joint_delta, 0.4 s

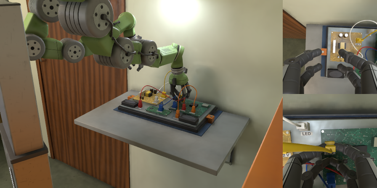R joints -24 43 24 19 21 -89 118, 659 43 66, 19 0 -98, 39 -92 8, 11, tips 19 -12 144, 18 15 145, -18 3 146, -18 -5 146. L joints 3 -32 96 51 36 -124 153, 516 249 212, 26 13 -96, 41 -91 -1, 35, tips 19 25 147, 18 -25 147, -18 -25 146, -18 25 147. Torso joints 831. Base. Camera -213 -920 618, 51 77 -38, 84 -55 0

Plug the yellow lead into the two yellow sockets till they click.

R501509476494496516493489t500539471i500446453m500448442r500552443 L500507498494500500500501t500501500i500500500m500500501r500500501 B500500500
